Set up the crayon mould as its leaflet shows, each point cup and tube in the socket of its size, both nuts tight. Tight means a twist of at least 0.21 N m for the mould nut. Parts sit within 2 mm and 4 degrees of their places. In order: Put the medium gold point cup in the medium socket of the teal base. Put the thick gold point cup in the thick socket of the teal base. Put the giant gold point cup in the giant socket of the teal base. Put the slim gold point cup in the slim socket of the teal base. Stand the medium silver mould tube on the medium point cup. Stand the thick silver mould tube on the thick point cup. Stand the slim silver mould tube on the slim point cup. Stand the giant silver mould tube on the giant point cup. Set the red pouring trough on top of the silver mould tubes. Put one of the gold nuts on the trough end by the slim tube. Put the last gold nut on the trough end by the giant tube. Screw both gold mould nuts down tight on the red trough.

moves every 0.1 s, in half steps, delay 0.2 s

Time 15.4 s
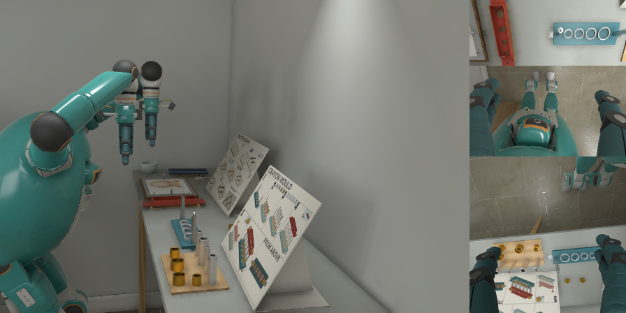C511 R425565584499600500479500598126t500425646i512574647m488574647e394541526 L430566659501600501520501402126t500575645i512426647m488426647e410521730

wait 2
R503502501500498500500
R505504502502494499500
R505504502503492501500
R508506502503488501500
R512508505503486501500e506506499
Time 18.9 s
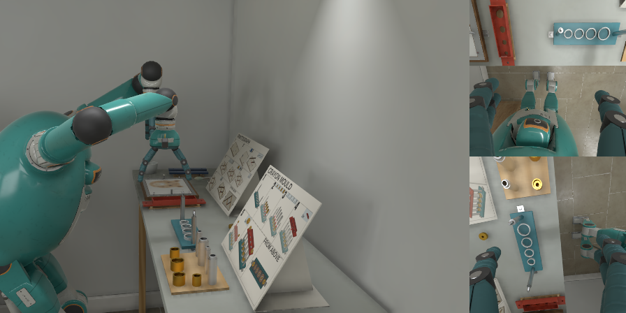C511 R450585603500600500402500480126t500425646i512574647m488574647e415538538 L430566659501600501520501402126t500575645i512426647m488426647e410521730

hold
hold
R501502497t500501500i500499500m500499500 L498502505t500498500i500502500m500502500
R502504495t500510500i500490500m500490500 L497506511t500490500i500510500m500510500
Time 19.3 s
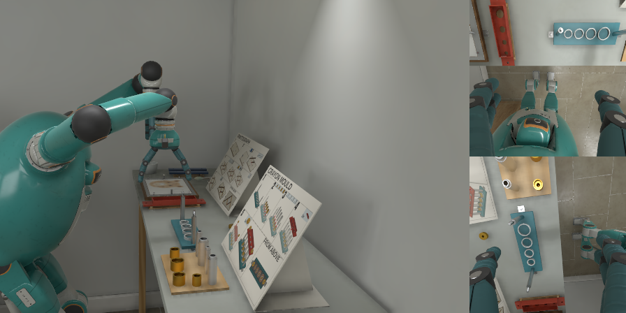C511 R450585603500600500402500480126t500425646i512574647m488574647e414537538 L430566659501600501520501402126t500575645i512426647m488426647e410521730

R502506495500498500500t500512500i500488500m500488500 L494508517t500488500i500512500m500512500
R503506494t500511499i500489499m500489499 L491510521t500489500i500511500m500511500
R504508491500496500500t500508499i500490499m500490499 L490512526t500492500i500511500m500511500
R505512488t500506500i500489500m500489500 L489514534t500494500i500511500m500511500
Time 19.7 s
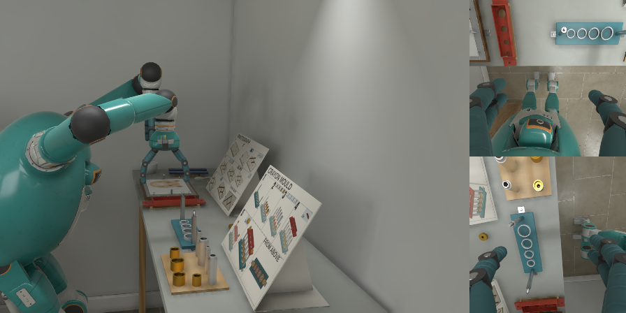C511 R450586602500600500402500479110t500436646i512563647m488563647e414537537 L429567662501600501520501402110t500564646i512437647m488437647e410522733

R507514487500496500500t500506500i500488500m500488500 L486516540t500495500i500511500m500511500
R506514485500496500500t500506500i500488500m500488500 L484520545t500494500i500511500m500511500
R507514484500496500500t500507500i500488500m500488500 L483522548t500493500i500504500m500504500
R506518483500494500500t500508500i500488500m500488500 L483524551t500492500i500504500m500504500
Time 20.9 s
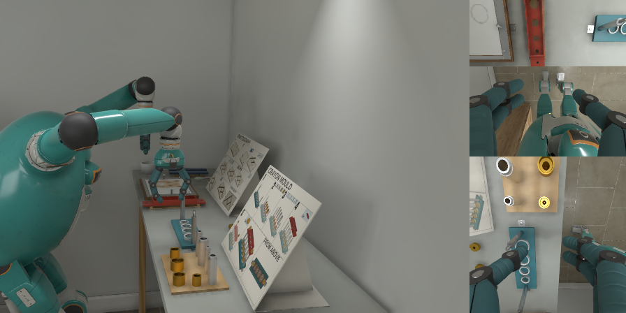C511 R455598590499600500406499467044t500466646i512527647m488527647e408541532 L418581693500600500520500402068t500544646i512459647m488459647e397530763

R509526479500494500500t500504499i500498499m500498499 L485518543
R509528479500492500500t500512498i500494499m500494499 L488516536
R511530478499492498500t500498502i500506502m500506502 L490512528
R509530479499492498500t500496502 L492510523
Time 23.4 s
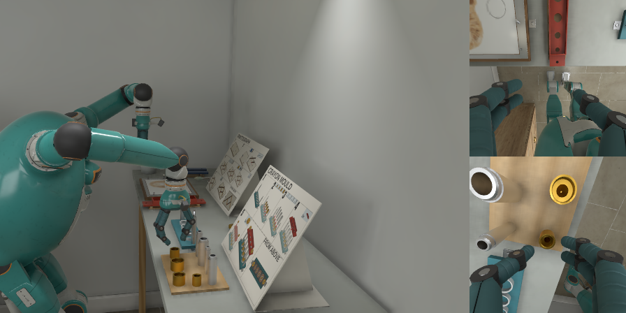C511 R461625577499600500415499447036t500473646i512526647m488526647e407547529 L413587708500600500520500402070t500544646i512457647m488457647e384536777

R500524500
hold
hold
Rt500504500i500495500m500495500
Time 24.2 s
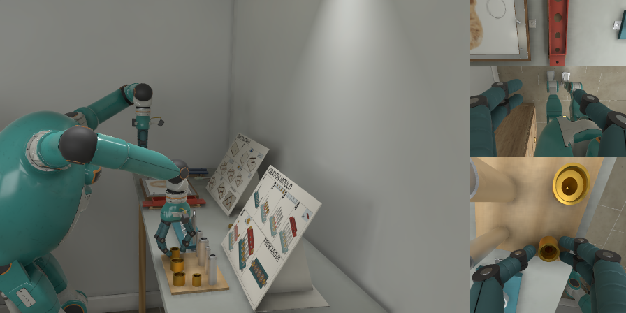C511 R462633577499600500415499447027t500477646i512522647m488522647e409549530 L413587708500600500520500402070t500544646i512457647m488457647e384536777

Rt500517494i500486496m500487496
Rt500527487i500479491m500479491
Rt500528486i500478491m500478491
Ri500478491m500478491
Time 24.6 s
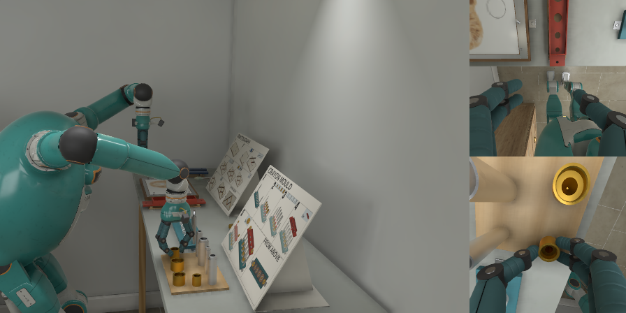C511 R462633577499600500415499447020t500481645i512518646m488518646e409549530 L413587708500600500520500402070t500544646i512457647m488457647e384536777

hold
hold
R500484500t500521490i500483493m500481493
R499464503t500519492i500485495m500484494
R494444510
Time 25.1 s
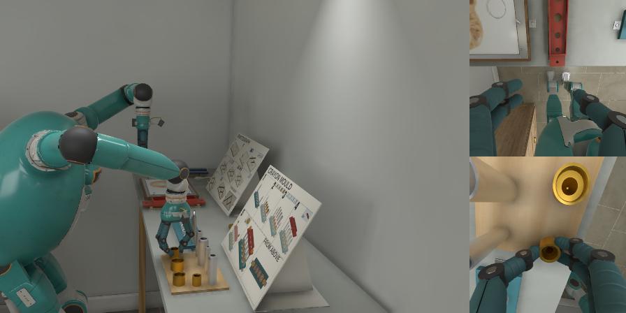C511 R462633577499600500415499447017t500483644i512517646m488518646e409549530 L413587708500600500520500402070t500544646i512457647m488457647e384536777

R487434521t500520491i500484494m500482493
R473442542t500523489i500481492m500480492
R462458563t500526487i500479491m500478491
R457476583500500500500t500527486i500478490m500477490e527490519
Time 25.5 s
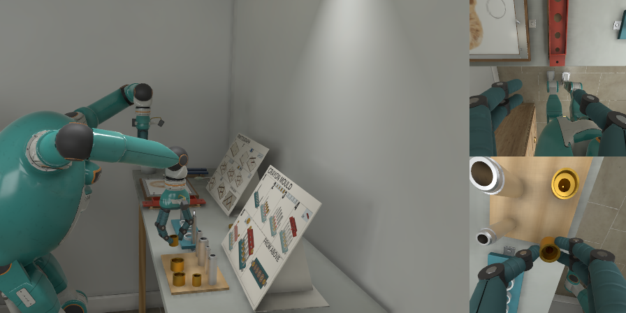C511 R460622579499600500415499447018t500483645i512517646m488518646e407547530 L413587708500600500520500402070t500544646i512457647m488457647e384536777

R461488595e545492532
R477494602e562494546
R497496607
R521496607
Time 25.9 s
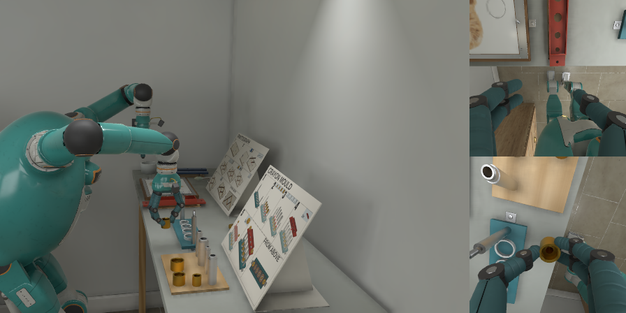C511 R452616596500600500415500447017t500483645i512517646m488518646e413545534 L413587708500600500520500402070t500544646i512457647m488457647e384536777

R539498607
R545506601
R543516590
R537532571
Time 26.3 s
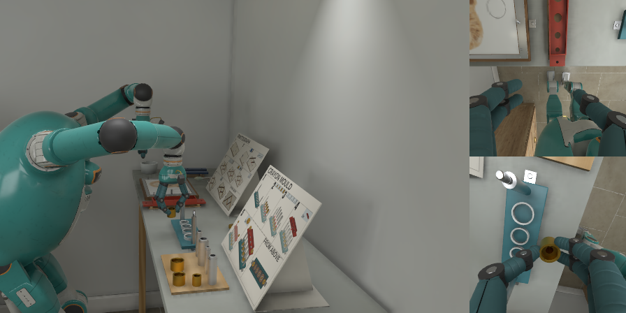C511 R455615620499600499415499448017t500483644i512517646m488518646e430546550 L413587708500600500520500402070t500544646i512457647m488457647e384536777

R528544551
R516546528e517516531
R506538510
R501520502
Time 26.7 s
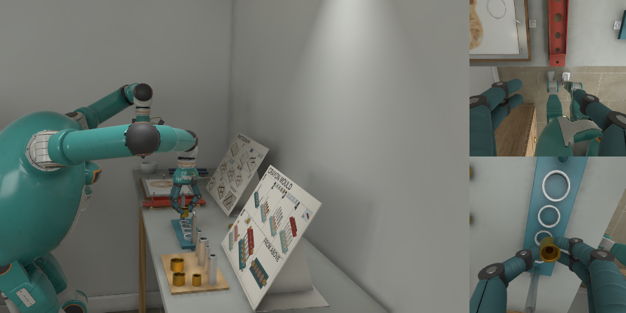C511 R464622636499600499415499447017t500483644i512517646m488518646e441550566 L413587708500600500520500402070t500544646i512457647m488457647e384536777

hold
hold
hold
R500502500
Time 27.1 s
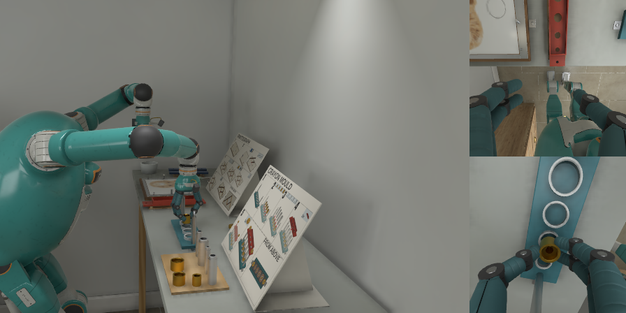C511 R464627637500600500415500447017t500483644i512517646m488518646e442552568 L413587708500600500520500402070t500544646i512457647m488457647e384536777

R500506500
R498510501
R499510503
R499510503
R500510500
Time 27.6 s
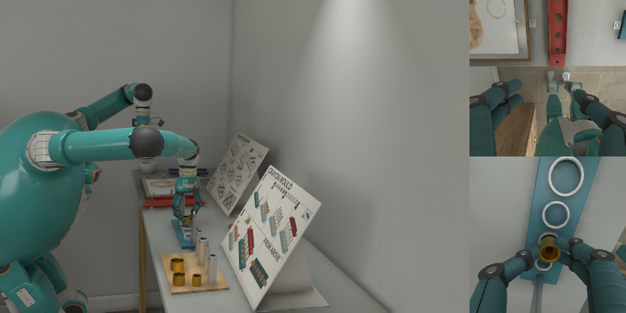C511 R464628637500600500415500447017t500483644i512517646m488518646e442553568 L413587708500600500520500402070t500544646i512457647m488457647e384536777

R502510499
R500510500
R498512501
R500510500
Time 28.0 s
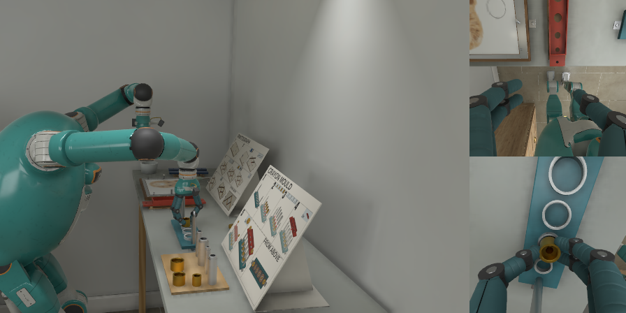C511 R464631638500600500415500447017t500483644i512517646m488518646e443554568 L413587708500600500520500402070t500544646i512457647m488457647e384536777

R500508500
R500508500
hold
hold
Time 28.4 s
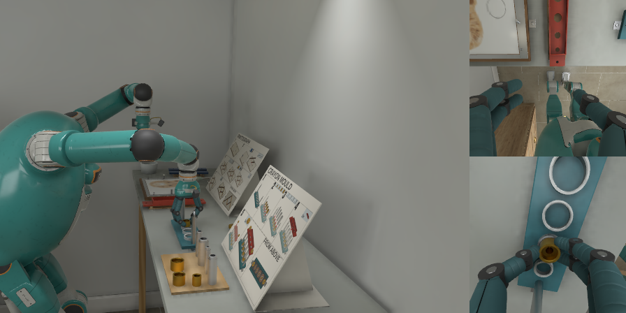C511 R464632638500600500415500447017t500483644i512516646m488518646e443555568 L413587708500600500520500402070t500544646i512457647m488457647e384536777

Rt500514494i500489496m500488496
Rt500501500i500499500m500499500
R498504501t500499500i500501500m500501500
Rt500498500i500502500m500502500
R500502500t500497500i500503500m500504500
R499498498t500494500i500507500m500507500 L500500500
R499484498t500493500i500508500m500508500
R498466497t500496500i500505500m500504500
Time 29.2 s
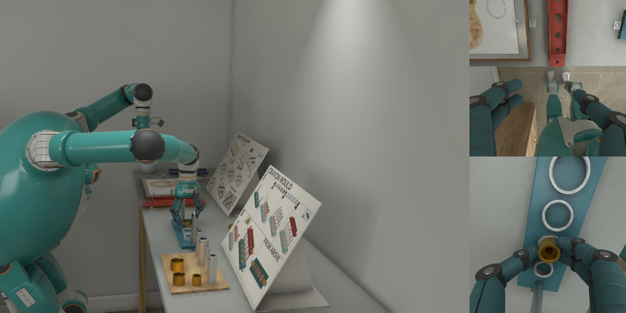C511 R464632638500600500415500447025t500479645i512520646m488521646e443555568 L413587708500600500520500402070t500544646i512457647m488457647e384536777

R492458482t500495500i500505500m500504500
R484460463500498500500
R470470434
R461480409500498500500
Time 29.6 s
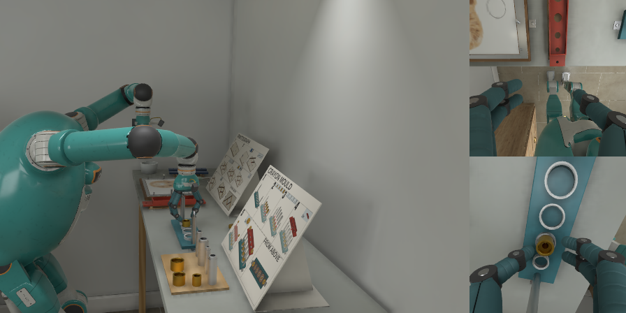C511 R463625635500600500415500447038t500472645i512527646m488527646e441552566 L413587708500600500520500402070t500544646i512457647m488457647e384536777

R462488395500498500500
R468492389500498500500
R481494387500496500500
R495494384
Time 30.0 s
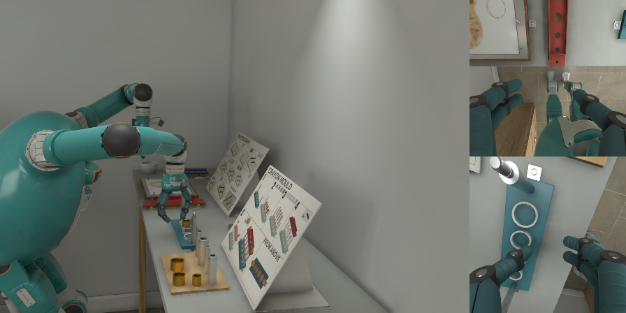C511 R455621615500600500416500446042t500470645i512529646m488529646e430548549 L413587708500600500520500402070t500544646i512457647m488457647e384536777

R507494382499498503500
R515494382499498503500
R522492383498496501500
R527492384
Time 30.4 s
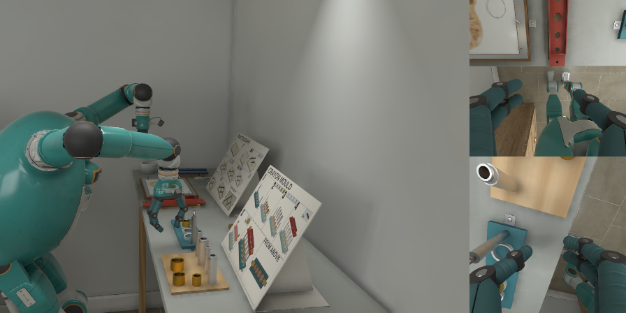C511 R454620589499600501417500444042t500470645i512529646m488529646e411546532 L413587708500600500520500402070t500544646i512457647m488457647e384536777

R533492386
R535492387499498498500
R536492388499496498500
R535496389498496501500
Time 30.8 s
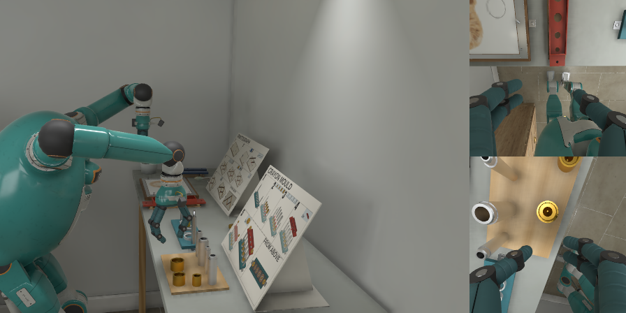C511 R461618564499600501418500443042t500470645i512529646m488529646e398545526 L413587708500600500520500402070t500544646i512457647m488457647e384536777

R530504401498496501500
R526514419
R517524447
R508528473
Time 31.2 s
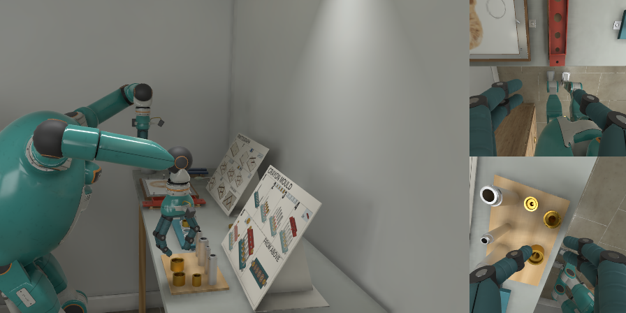C511 R468618541499600501420500441042t500470645i512529646m488529646e396545525 L413587708500600500520500402070t500544646i512457647m488457647e384536777

R504518491
hold
R500500500
hold
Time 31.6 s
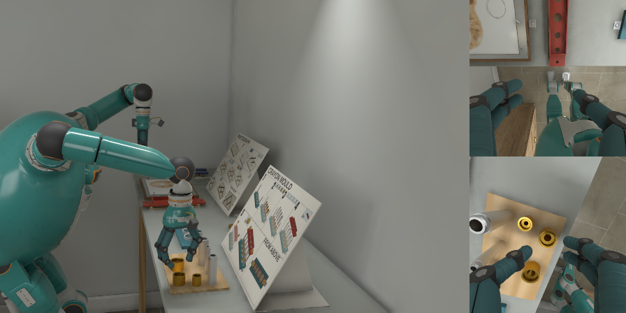C511 R470622535499600500420500440042t500470645i512529646m488529646e397546525 L413587708500600500520500402070t500544646i512457647m488457647e384536777

R500502500
R500512500
R501524502
R501536502
R501542502
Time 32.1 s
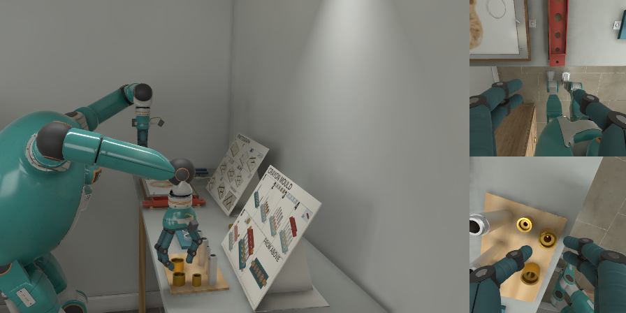C511 R469624535499600500420499440042t500470645i512529646m488529646e398546525 L413587708500600500520500402070t500544646i512457647m488457647e384536777

R501538502
R501528502
R500514500
R500504500
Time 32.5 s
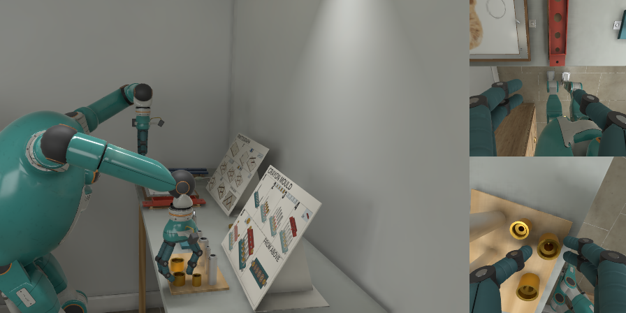C511 R470632536499600500420499440042t500470645i512529646m488529646e400548526 L413587708500600500520500402070t500544646i512457647m488457647e384536777

hold
Rt500508500i500493500m500493500
Rt500511500i500489500m500489500
Rt500507500i500493500m500493500
Rt500507498i500495499m500495499
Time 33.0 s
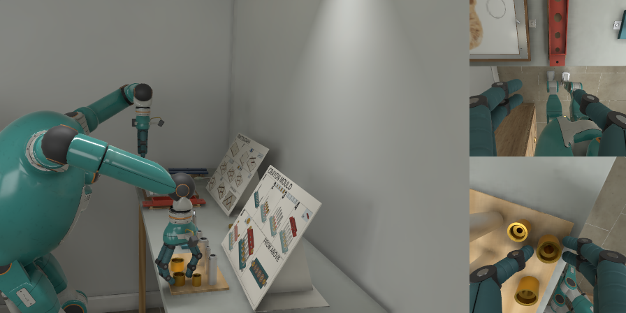C511 R470634536499600500420500440034t500474645i512526646m488526646e400548526 L413587708500600500520500402070t500544646i512457647m488457647e384536777

Rt500516493i500488496m500489496
Rt500526487i500480492m500481492
Rt500526487i500479491m500481492
Rt500523490i500478492m500482494
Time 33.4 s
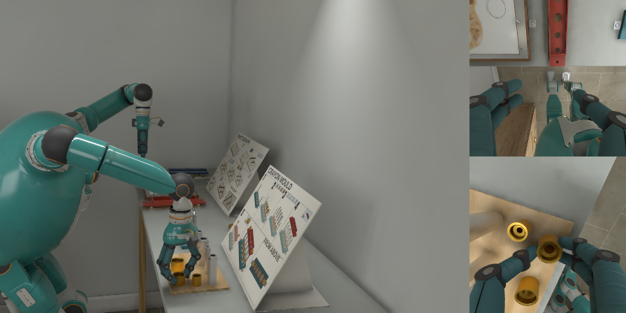C511 R470634536499600500420500440024t500480644i512522646m488520646e400548526 L413587708500600500520500402070t500544646i512457647m488457647e384536777

Rt500517494i500482494m500489497
hold
hold
R500484500
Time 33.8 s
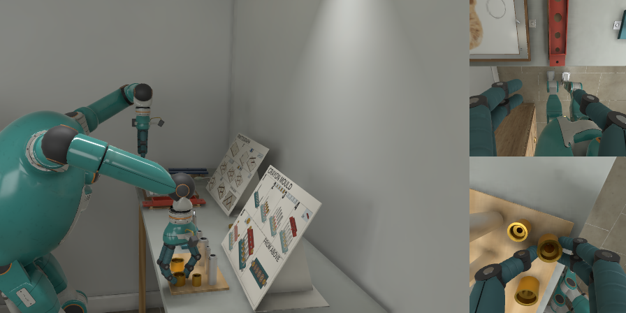C511 R470634536499600500420500440022t500480644i512522646m488518645e400549526 L413587708500600500520500402070t500544646i512457647m488457647e384536777

R498466501
R496448514
R490440531t500519492m500488496
R482446554t500522490i500479492m500486495
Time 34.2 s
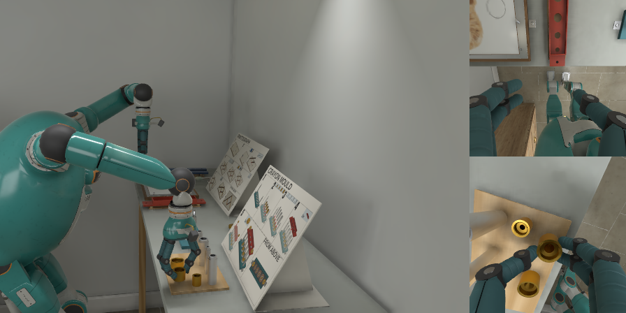C511 R469629536499600500420499440022t500480644i512522646m488518645e399548525 L413587708500600500520500402070t500544646i512457647m488457647e384536777

R476458575t500524488i500477491m500484494
R471472596t500526487i500476490m500483493
R466484608t500525488
R464492612
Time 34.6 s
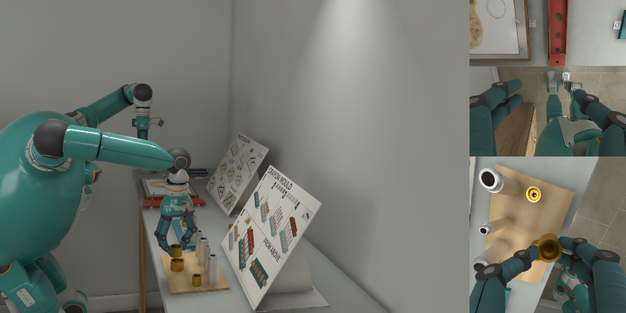C511 R465618550500600500420500440022t500481644i512522646m488518645e396545525 L413587708500600500520500402070t500544646i512457647m488457647e384536777

R466494612
R472496614
R478498617e558508527
R487498617e571510538
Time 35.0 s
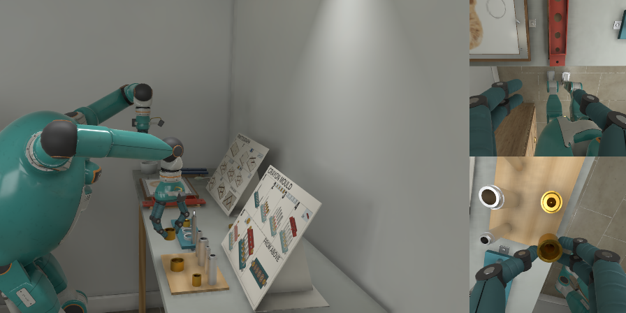C511 R458616574500600500420500440022t500481644i512522646m488518645e400545526 L413587708500600500520500402070t500544646i512457647m488457647e384536777

R499496617e581510551
R513498614
R526496609
R537504600
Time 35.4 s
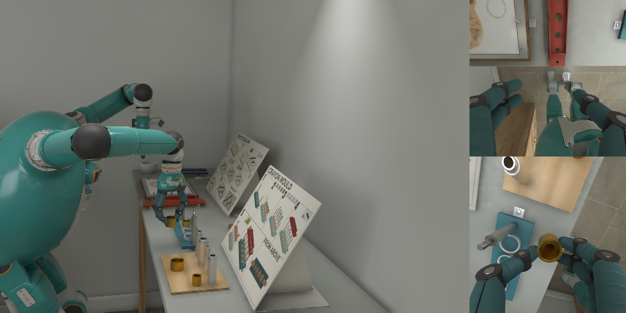C511 R456616600500600499420499440022t500481644i512522646m488518645e415548535 L413587708500600500520500402070t500544646i512457647m488457647e384536777

R542516591
R535532572
R525546550
R515548526502500499500e518520524
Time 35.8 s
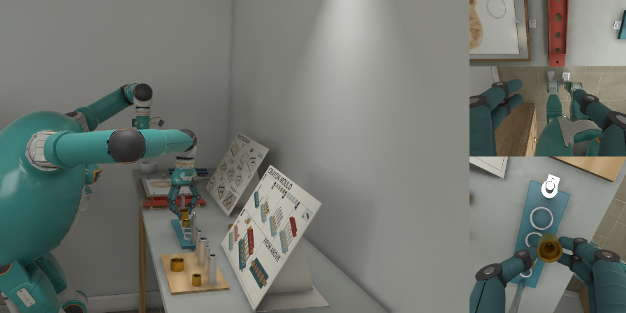C511 R464618621499600499420499440022t500481644i512522646m488518645e433552551 L413587708500600500520500402070t500544646i512457647m488457647e384536777

R506538510e508514510
R502520503e503504505
hold
hold
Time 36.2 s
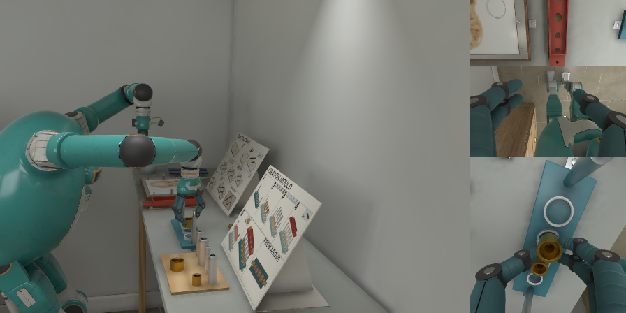C511 R467628626499600500420499440022t500481644i512522646m488518645e438557558 L413587708500600500520500402070t500544646i512457647m488457647e384536777

hold
hold
R498502501
R497506504
R497510504
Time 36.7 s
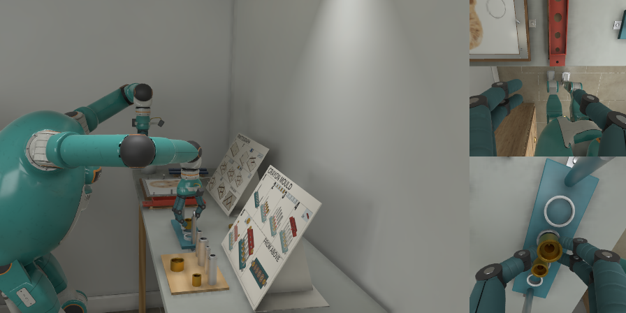C511 R467628627500600500420500440022t500481644i512522646m488518645e438557558 L413587708500600500520500402070t500544646i512457647m488457647e384536777

R498510501
R500510500i500475490m500483494
R500510500
R500510500
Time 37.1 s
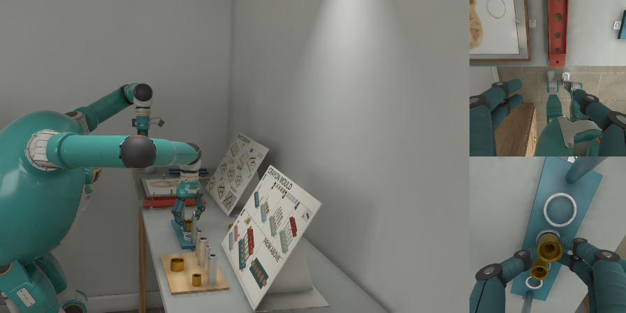C511 R467630627500600500420500440022t500481644i512522646m488518645e438558558 L413587708500600500520500402070t500544646i512457647m488457647e384536777

R500510500
R500510500
R500510500
hold
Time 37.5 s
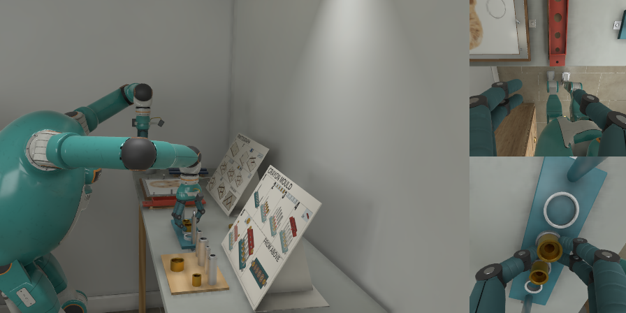C511 R467632627499600500420500440022t500481644i512522646m488518645e439559559 L413587708500600500520500402070t500544646i512457647m488457647e384536777

hold
hold
Rt500513495i500487496m500492497
Rt500499500i500499500m500499500
R500504500t500499500i500501500m500501500
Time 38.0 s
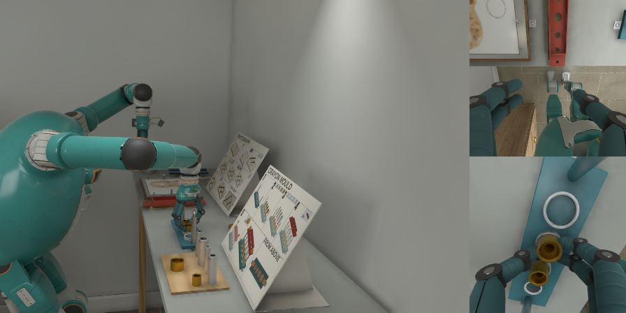C511 R467633627499600500420499440022t500481644i512522646m488517645e439559559 L413587708500600500520500402070t500544646i512457647m488457647e384536777

R500502500t500498500i500503500m500503500
R500500500t500498499i500504500m500504500
R499496498t500494500i500507501m500509501
R499484498t500494501m500510501
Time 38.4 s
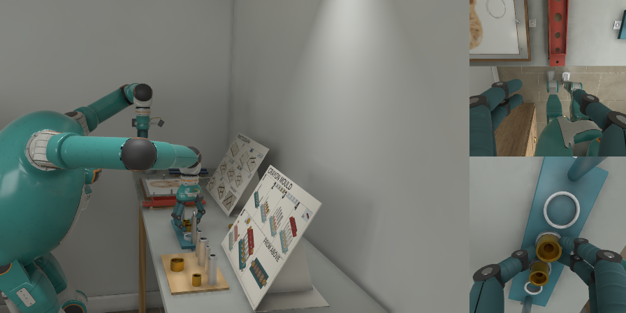C511 R467633627499600500420500440027t500477645i512523646m488519645e439559559 L413587708500600500520500402070t500544646i512457647m488457647e384536777

R498468497t500494501
R494460485500498500500t500495501i500503500m500506500
R486460467500496500500t500496500m500503500
R473466439500494500500i500502500
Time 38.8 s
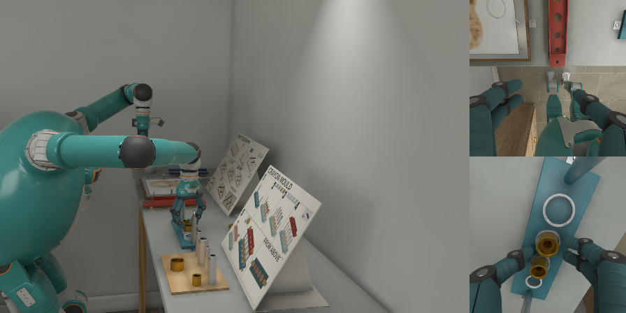C511 R466628626500600500420500440041t500471645i512529646m488529646e438558558 L413587708500600500520500402070t500544646i512457647m488457647e384536777

R463476417500494500500
R459486402500494500500
R458490395500492500500
R466492393498492501500
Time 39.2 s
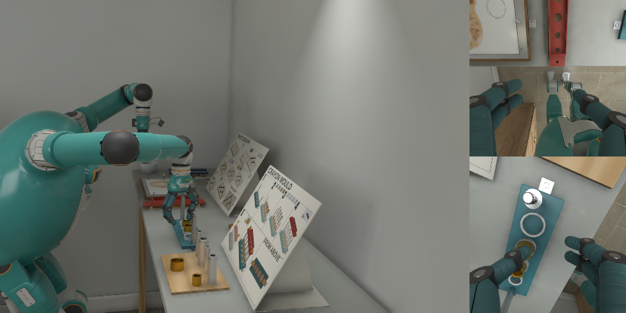C511 R460621612500600500422500437046t500468645i512531646m488531646e430553547 L413587708500600500520500402070t500544646i512457647m488457647e384536777

R479492393499494503500
R498490394499494503500
R514490394500492500500
R530492397500492500500
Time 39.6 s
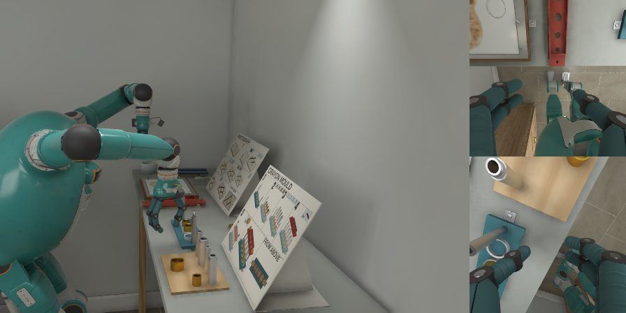C511 R454619588499600501426500433046t500468645i512531646m488531646e410548531 L413587708500600500520500402070t500544646i512457647m488457647e384536777

R542494403498494501500
R545502416498494501500
R539512430499494498500
R525522454499496498500
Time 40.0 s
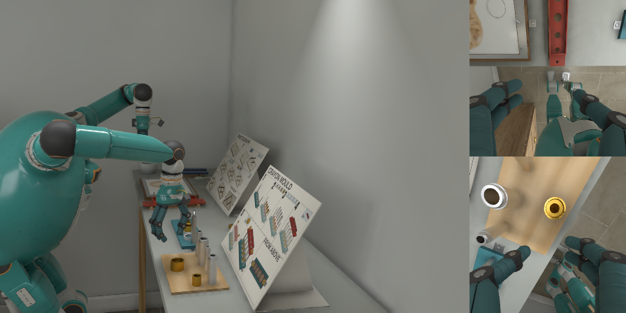C511 R461618566499600501429500429046t500468645i512531646m488531646e399545526 L413587708500600500520500402070t500544646i512457647m488457647e384536777

R512526477
R505518493
hold
hold
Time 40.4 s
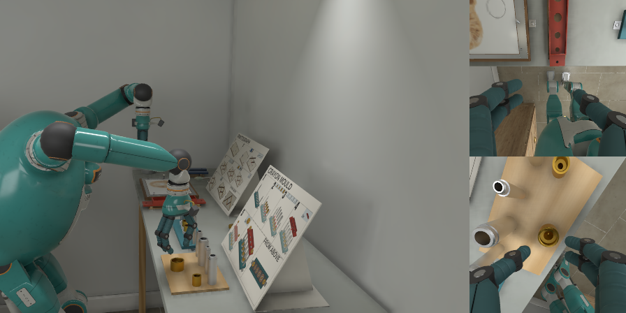C511 R465622558499600501431500427046t500468645i512531646m488531646e400546526 L413587708500600500520500402070t500544646i512457647m488457647e384536777

hold
R502510499
R502522499
R502534499
R502542499
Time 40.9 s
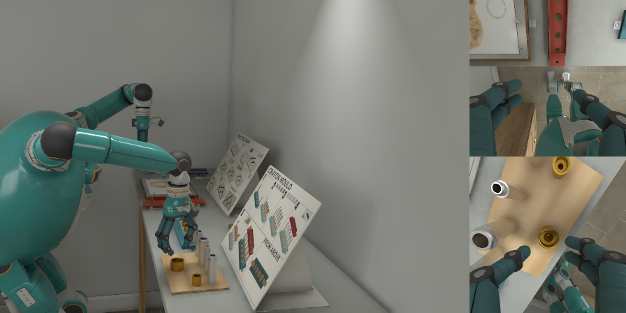C511 R466624558500600500431500428046t500468645i512531646m488531646e400547526 L413587708500600500520500402070t500544646i512457647m488457647e384536777

R500538500
R500526500
R500514500
hold
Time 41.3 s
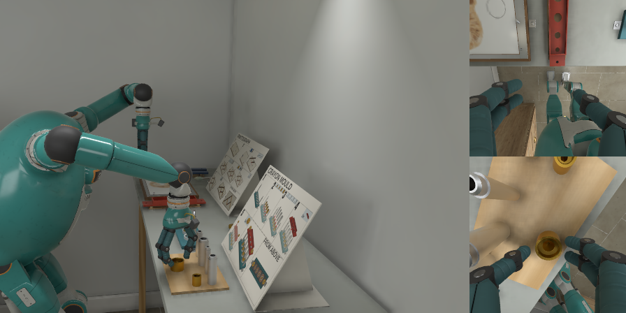C511 R466632557499600500431500428046t500468645i512531646m488531646e402549526 L413587708500600500520500402070t500544646i512457647m488457647e384536777

hold
R500500500500498500500t500503500i500496500m500496500
Rt500511500i500489500m500489500
Rt500506499i500495499m500495499
